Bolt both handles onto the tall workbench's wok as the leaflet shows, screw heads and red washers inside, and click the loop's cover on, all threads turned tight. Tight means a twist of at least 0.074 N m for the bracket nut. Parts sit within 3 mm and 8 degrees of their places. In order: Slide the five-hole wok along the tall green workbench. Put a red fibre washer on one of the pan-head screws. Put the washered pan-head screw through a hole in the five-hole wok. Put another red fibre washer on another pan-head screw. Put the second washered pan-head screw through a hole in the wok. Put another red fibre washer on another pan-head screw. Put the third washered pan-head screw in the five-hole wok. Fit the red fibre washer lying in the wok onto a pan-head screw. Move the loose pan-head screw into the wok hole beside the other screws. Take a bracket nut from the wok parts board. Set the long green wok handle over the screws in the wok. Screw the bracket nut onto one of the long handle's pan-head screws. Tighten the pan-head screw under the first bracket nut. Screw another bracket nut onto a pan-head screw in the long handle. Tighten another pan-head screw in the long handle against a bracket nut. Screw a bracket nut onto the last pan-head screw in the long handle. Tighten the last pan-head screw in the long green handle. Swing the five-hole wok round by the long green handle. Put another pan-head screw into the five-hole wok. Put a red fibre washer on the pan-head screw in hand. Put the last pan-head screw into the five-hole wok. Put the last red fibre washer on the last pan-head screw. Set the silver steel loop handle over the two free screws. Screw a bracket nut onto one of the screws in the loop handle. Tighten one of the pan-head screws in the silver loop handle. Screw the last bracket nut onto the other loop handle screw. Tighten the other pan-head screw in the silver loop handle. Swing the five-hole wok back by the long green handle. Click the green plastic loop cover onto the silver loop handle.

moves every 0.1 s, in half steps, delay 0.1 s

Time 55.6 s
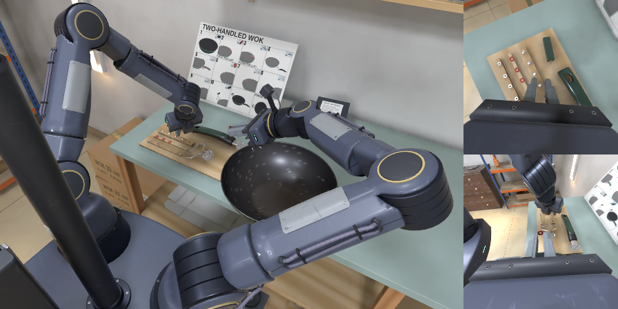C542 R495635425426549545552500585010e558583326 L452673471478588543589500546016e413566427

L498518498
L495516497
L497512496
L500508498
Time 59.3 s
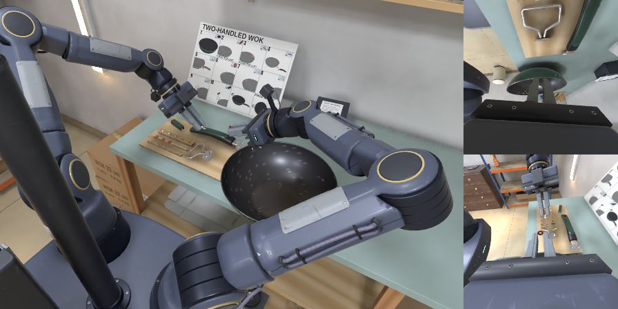C542 R495635425426549545552500585010e558583326 L474646443564570468558483580008e376569426

L529460456453496464500e461572542
L529460458456496467500
L530466462463498474500
L532474466474500482500
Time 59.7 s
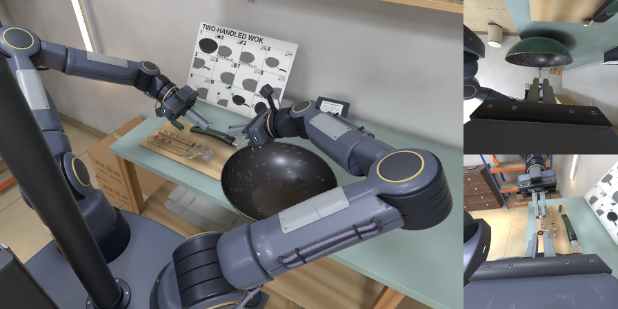C542 R495635425426549545552500585010e558584326 L480639435579540454552496585008e368582433

L535482469486500490500
L534488474
L529492479
L520494486
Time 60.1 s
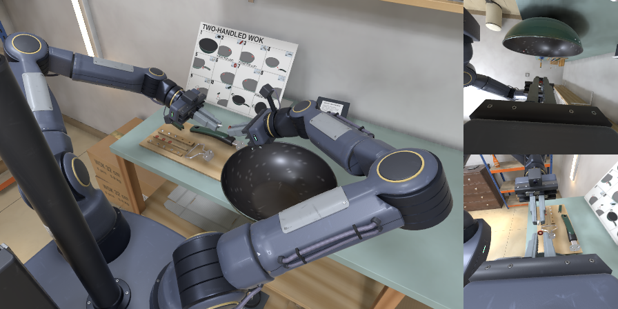C542 R495635425426549545552500585010e558583326 L488635429581530450552501586008e370588438

L509496492
L501498496
hold
hold
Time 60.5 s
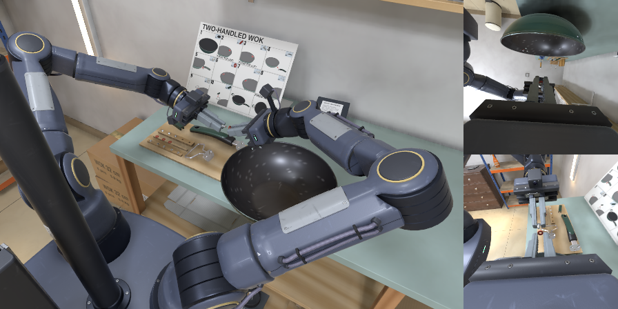C542 R495635425426549545552500585010e558583326 L490635428581530450552501586008e372587438

hold
R496496499
R489494498
R487492498
R492494499
R494498501
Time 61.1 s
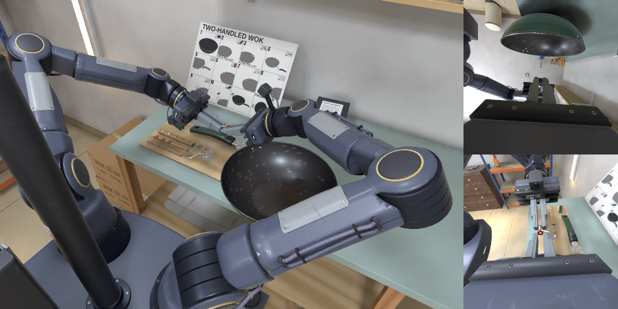C542 R494634425426549545552500585010e558583326 L490635428581530450552501586008e372587438

hold
hold
R498500500
hold
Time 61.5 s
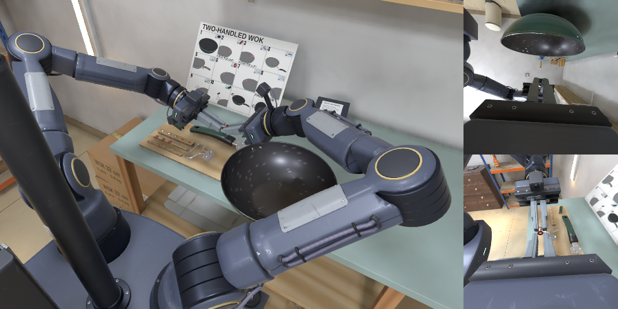C542 R493634425426549545552500585010e558583326 L490635428581530450552501586008e372587438

R498498500
R498498498
R496498499
hold
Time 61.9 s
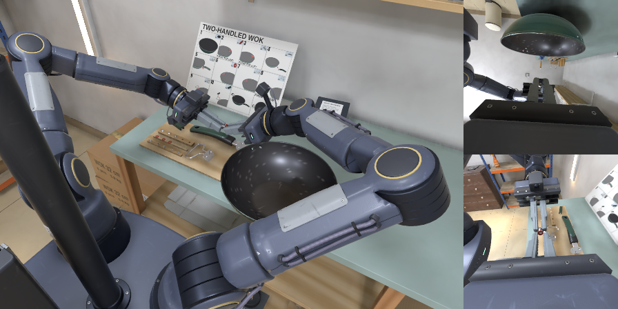C542 R493634426426549545552500585010e558583327 L490635428581530450552501586008e372587438

hold
R498500498
R496500499
hold
R494500501
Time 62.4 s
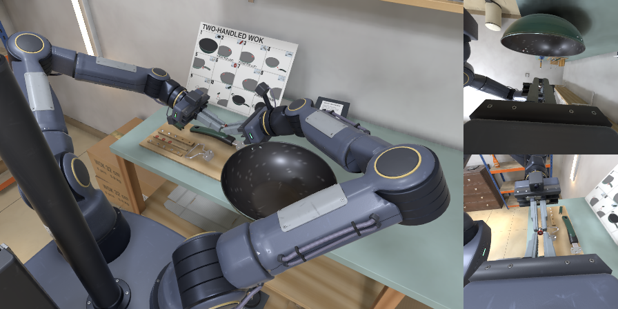C542 R493634426426549545552500585011e557583327 L489635428581531450552501585008e372587438

hold
R494500501
R494500501
R494502503
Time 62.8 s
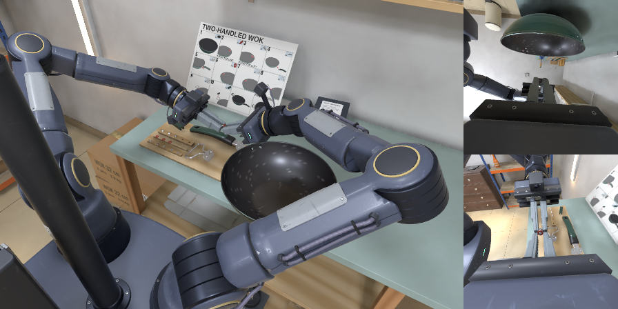C542 R492635426426549545552500585011e557583328 L490635428581530451552500586008e372587438

R494502503
R496500501
hold
hold
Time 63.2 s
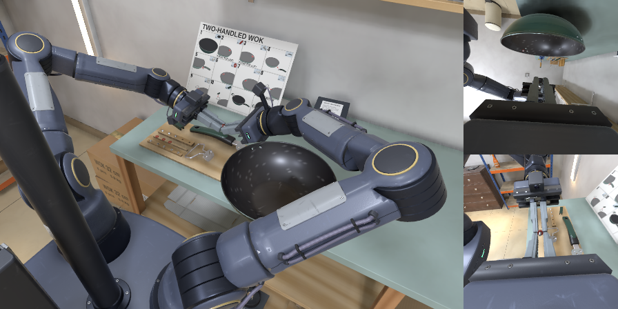C542 R491635427426549545552500585010e557583329 L490635428581530451552501586008e372587438

R500498498500500500507
hold
hold
hold
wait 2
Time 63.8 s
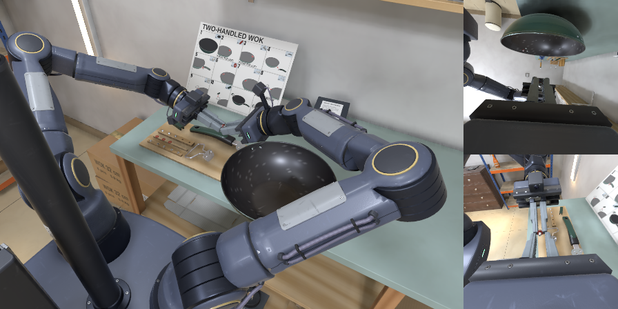C542 R491635427426549545552500585017e557583329 L490635428581530450552501585008e372587438

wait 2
R507496493
R514494487
R523492480
R530492476501498496500
R546500463506494487500e499494460
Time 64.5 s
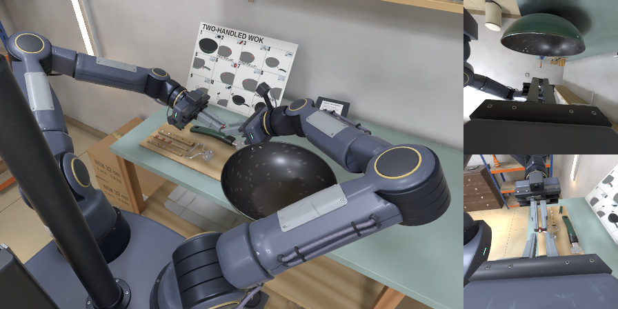C542 R494634425426549545552500585017e557582326 L490635428581530450552501585008e372587438

R564510452512490476500e496490446 L503500495502502500500
R582522436516486463500e492486434 L520504478505506503500
R593526430519480456500 L543510456507512507500
R598530425518476452500 L562518436510518508500
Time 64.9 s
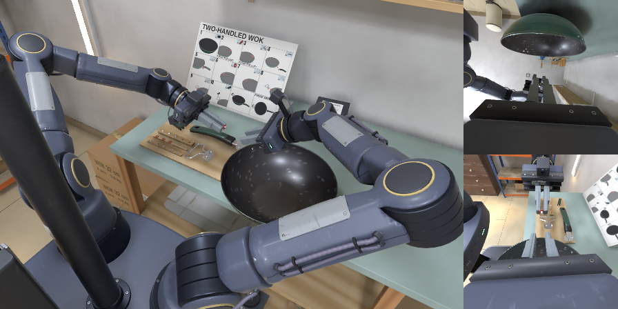C542 R507636416432558545546486588017e556580315 L491635427580532449553500585008e374587439

R599530427516474452500 L572522428512522510500
R598528425515472450500e477486441 L579522421512524510500
R598528425514472453500e480494445 L579520421512524510500
R598528425512470453500e481496449 L577522421512526508500
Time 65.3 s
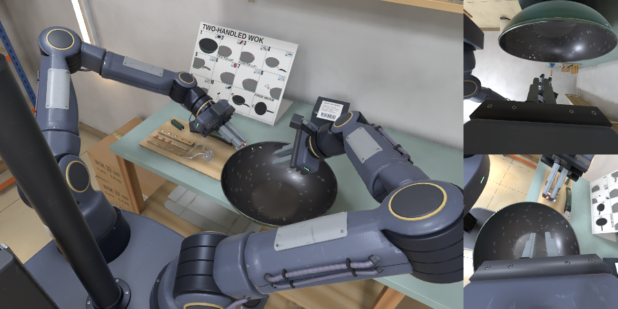C542 R527642401446573542521463590017e552576302 L506640413570541441566498576008e392586443

R600528425510470452500e482496455 L577520421509528506500
R600528425508468452500 L576520423507528507500
R602528425508466452500 L577520421505526507500
R600526425504466455500 L575520421505526505500
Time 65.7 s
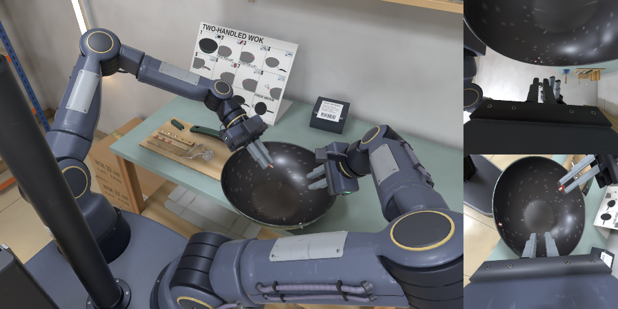C542 R548648387464584539488454588017e548575291 L522644397555548431579498561008e417587442

R600526425502466453500e490508465 L575520421505528505500
R599524427500464455500e494514467 L565522431507524505500
R598526425498464456500e494516469 L556522439511520506500
R597524428496464456500e495514472 L533524459520512509500
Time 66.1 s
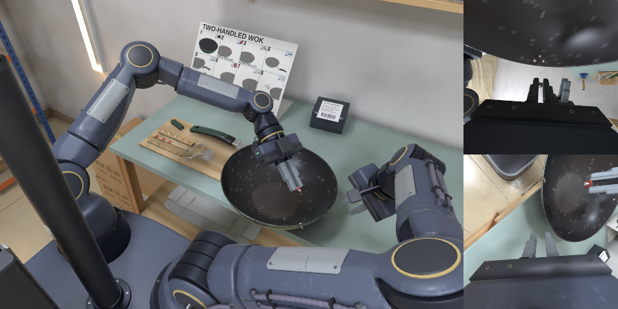C542 R570654371483592535452461579017e546577284 L538649382538553424589499545008e442593435

R598524425494462454500e497516472 L517524472530506511500
R597522428490464457500e500520476 L506526487537502512500
R591522431489466459500e502522477 L503524491537500512500
R575516444490472467500 L499522492530498509500
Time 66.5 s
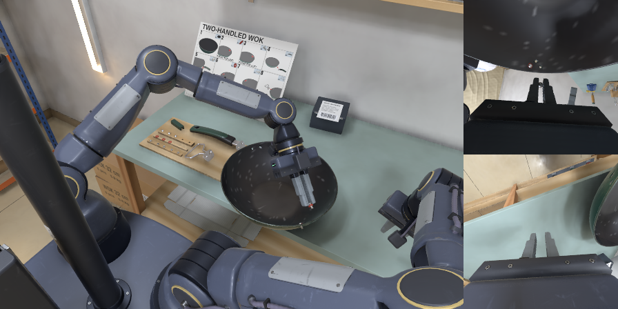C542 R590659357503595530425483564017e545580278 L543654375529569434592499539008e452589424

R552510460494480477500 L499514494521498506500
R525504481 L498508498511500504500
hold
R498498500500500498500
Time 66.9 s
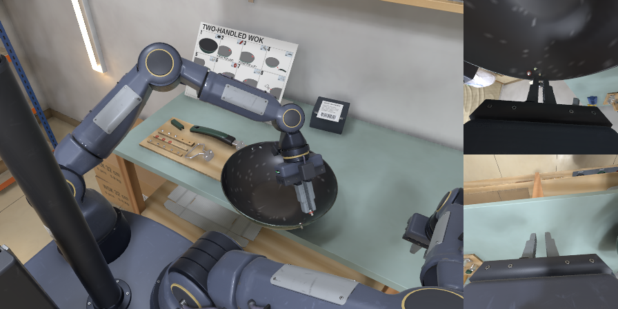C542 R602662348515595527414499552017e545583275 L544658374525580446592498539008e456584416

hold
hold
hold
hold
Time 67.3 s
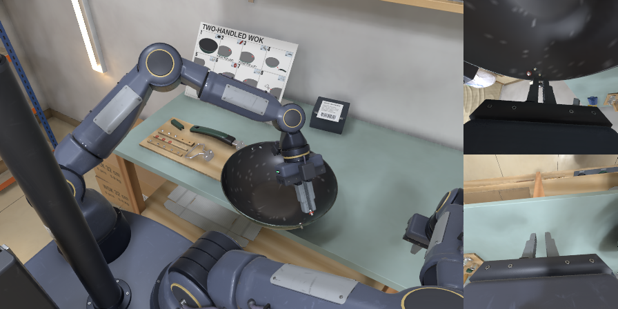C542 R603662348516595527414500552017e545583275 L544658374525580446592498539008e456584416

R496496501
hold
R496496501
R496498501
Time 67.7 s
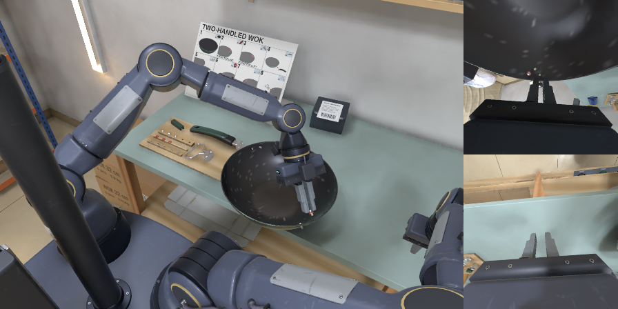C542 R603662348516595527414500552017e545583275 L544658374525580446592498539008e456584416

hold
hold
L496508501
L494520503
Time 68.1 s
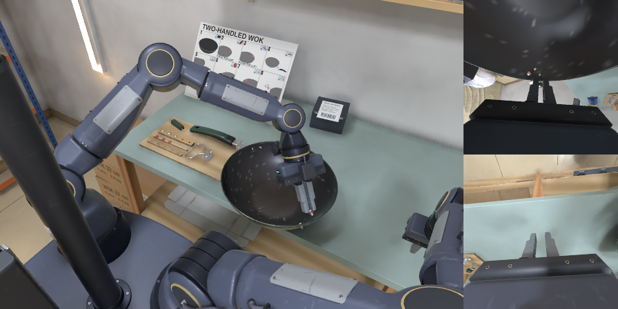C542 R602662348516595527414500552017e545583275 L544658374525580446592498539008e456584416

L494528503
L494528503
L496520501
L496510499
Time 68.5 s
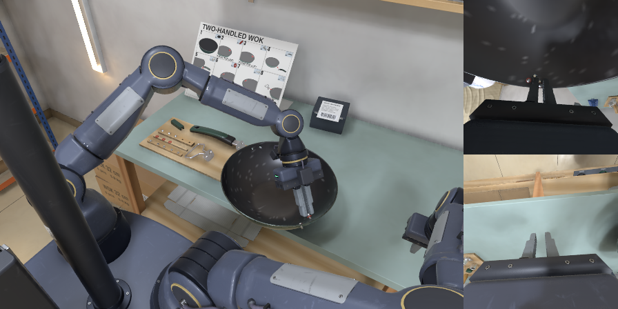C542 R602662348516595527414500552017e545583275 L544663375525580446592498539008e457586418

L498502498
hold
hold
hold
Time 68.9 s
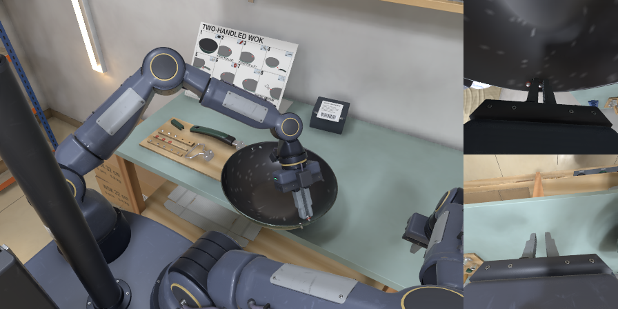C542 R602662348516595527414500552017e545583275 L544665375525580446592498539008e457587418

hold
hold
L496498499
hold
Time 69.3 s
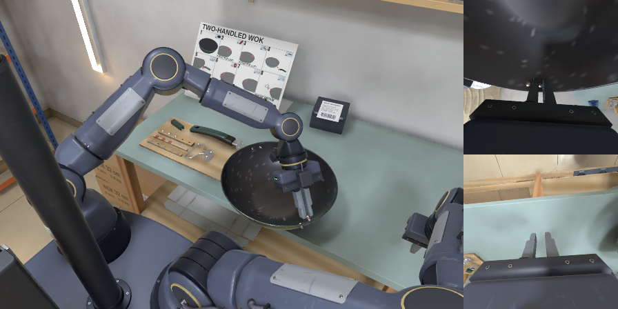C542 R602662348516595527414500552017e545583275 L544665375525580446592498539008e457587418

hold
hold
L498498498
hold
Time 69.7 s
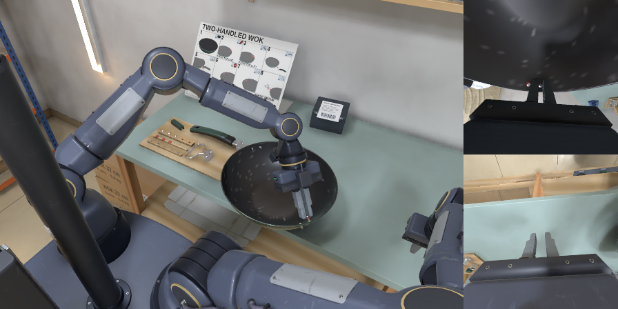C542 R602662348516595527414500552017e545583275 L543665375525580446592498539008e457587418

L497498496
hold
L497500496
hold
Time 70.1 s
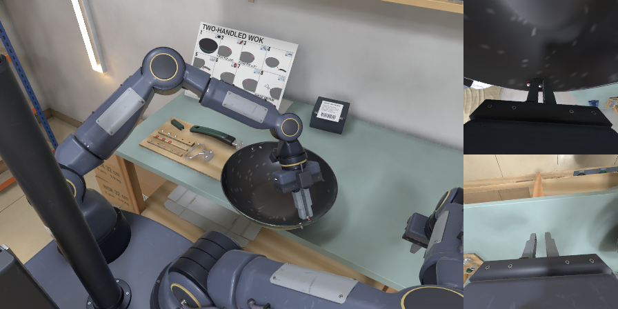C542 R602662348516595527414500552017e545583275 L543665375525580446592498539008e457587418

L500500498
hold
hold
L498498498
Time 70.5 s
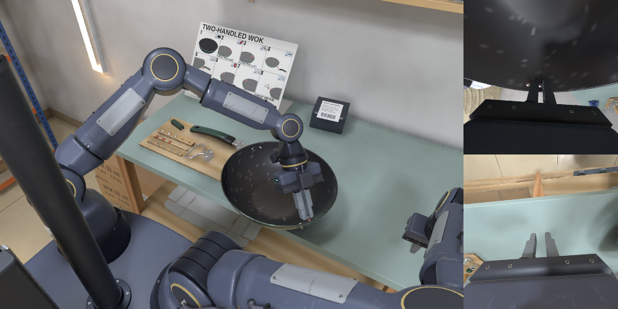C542 R602662348516595527414500552017e545583275 L544665374525580446592498539008e457587417

L497498496
L499500494
L499500494
L499500496
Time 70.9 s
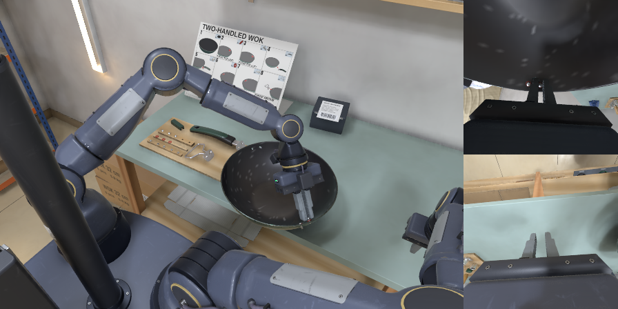C542 R602662348516595527414500552017e545583275 L544665374525580446592498539008e458587417

L499500496
L499500494
hold
hold
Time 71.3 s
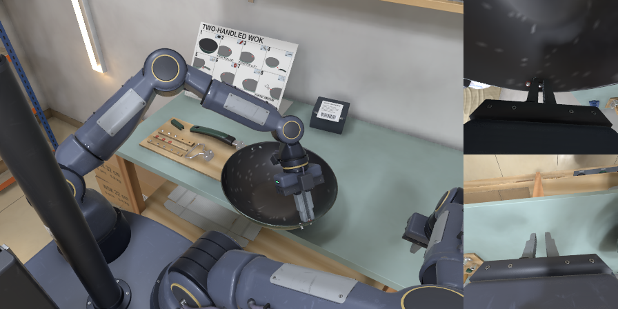C542 R602662348516595527414500552017e545583275 L544665373525580446592498539008e458587417

hold
L497500496500500500505
hold
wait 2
L498498500
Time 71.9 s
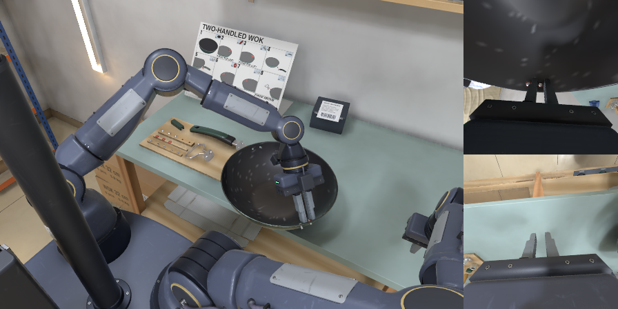C542 R602662348516595527414500552017e545583275 L544665373525580446592498539013e458587417

L497496505
L496496509
L494500513
L494502509
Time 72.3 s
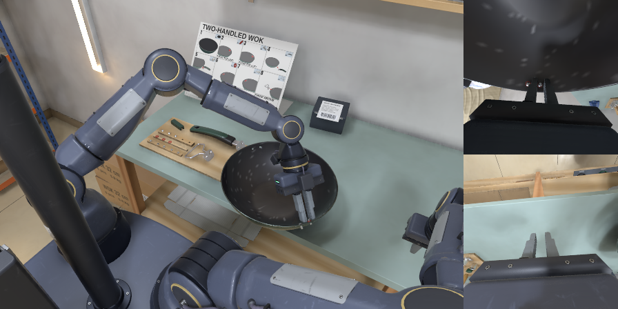C542 R602662348516595527414500552017e545583275 L544665374525580446592498539013e458587417

hold
hold
L498498500500500500497
L498498500500500500497
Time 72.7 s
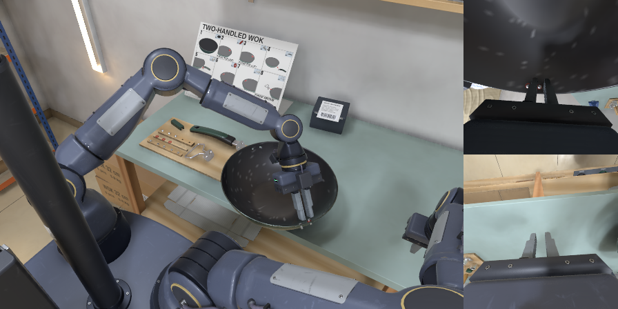C542 R602662348516595527414500552017e545583275 L544666375525580446592498539013e457588418

hold
L498498498500500500497
hold
hold
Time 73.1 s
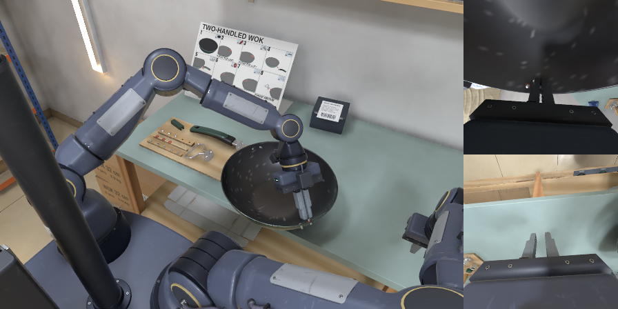C542 R602662348516595527414500552017e545583275 L544666375525580446592498539004e457588418

hold
L497500496
L499502492
L500502490
hold
L499496494
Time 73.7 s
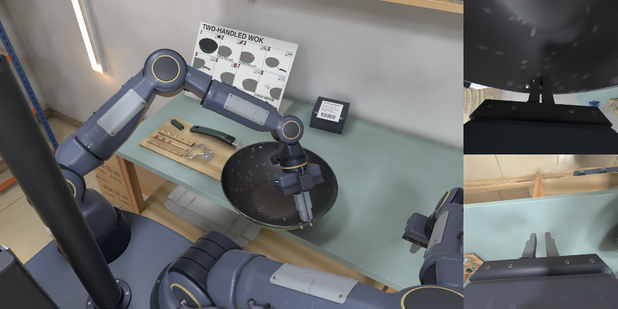C542 R602662348516595527414500552017e545583275 L544666374525580446592498539004e458588417

L499496494
hold
hold
hold
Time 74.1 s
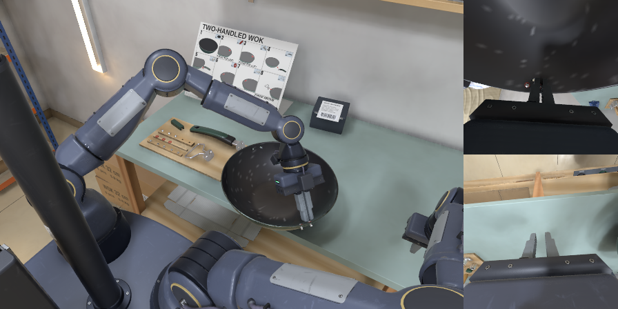C542 R602662348516595527414500552017e545583275 L544666373525580446592498539004e458588417

L496494503
L494488509500500498513
L491470518
R492496503 L488452523
R473490519 L488434524
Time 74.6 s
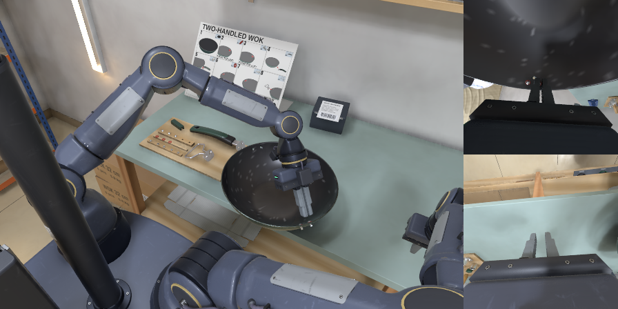C542 R602662348516595527414500552017e545583275 L543662376525580446592497539004e457586418

R450482537 L483430529502500502500
R426474554e486464523 L466442537505500503500
R414470562e483460529 L445462544507498505500
R408470567e482458536 L422486553512498508500
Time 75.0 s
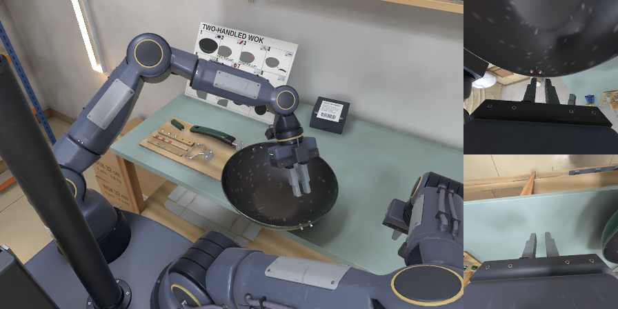C542 R591658357516595527414500552017e543577278 L538650382524582448592498539017e450580419

R407468570e483456542 L405500560516498509500
R407470570e485460543 L398508563518500509500
R405470570e488464545 L394508564518500511500
R405474570e492472548 L394510564516498511500
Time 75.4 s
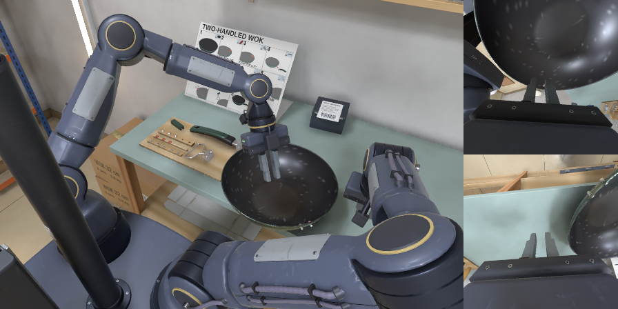C542 R573652371516595526414500552017e538568286 L520650395520588457592499540017e437570421

R407480570e499478551 L396510563516498511500
R405488572e508488555 L394510566518498511500
R403494572e519496562 L394508566518498511500
R407496570e528504566 L396508563518498511500
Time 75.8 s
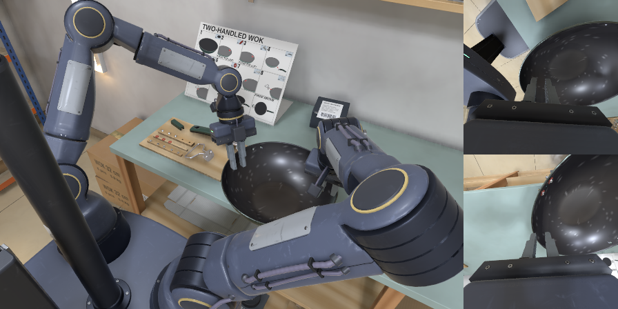C542 R554649385516595526414500552017e538563296 L498652408514594468591501542017e422563420

R403498572e532510576 L394508566518498511500
R405498570e531516584 L398508563518500511500
R401498573e527520595 L396508563518500511500
R401498573e521520604 L394508564518498511500
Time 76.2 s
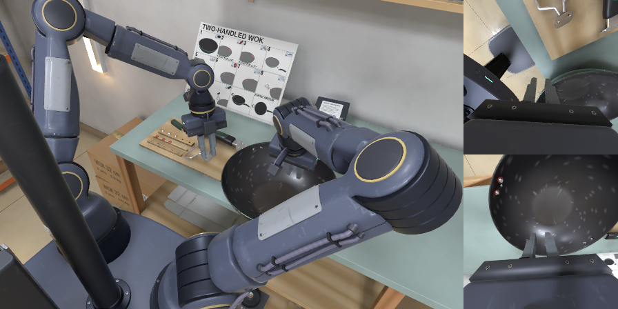C542 R534649400516595526414500552017e543565311 L477654421507598481590502543017e408558417

R403498572e512522610 L394508564518498509500
R403498572e500522612 L396506565518498509500
R405498570e488522612 L396508565518498509500
R405498570e477522610 L398508563518498511500
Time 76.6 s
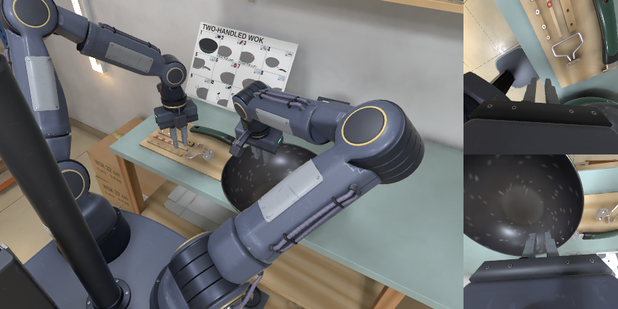C542 R515649415516595526414500552017e545569333 L456655434501600493589502545017e397554412

R403498570e467522610 L396506563520498511500
R405500570e458524605 L398506563520498511500
R407504570e451526600 L398506563518498509500
R409510569e444530597 L398506563518498509500
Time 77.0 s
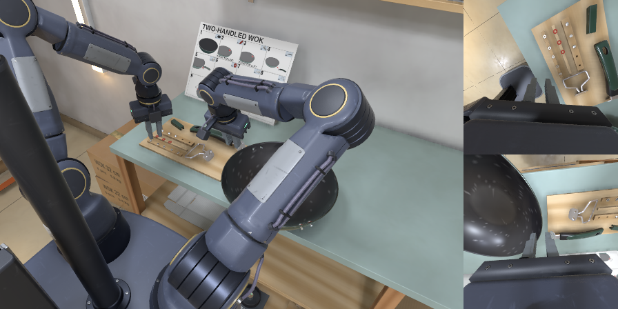C542 R495649429516595526414500552017e539573356 L434657448494600506589503546017e389552406

R407518570 L396506565520498509500
R407522570 L396504563520498511500
R408522567 L399504561518498509500
R409524569e420544575 L398504563520496509500
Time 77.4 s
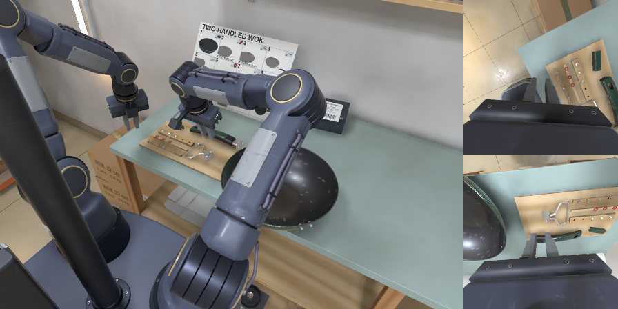C542 R476653444516595526415501552017e525579375 L413659461487597518588502548017e383551403

R410524567e419548567 L398506563520498509500
R410524567e411550561 L398504563520498511500
R412522567e404548552 L399502561518498509500
R416528564e402550544 L399502561520498509500
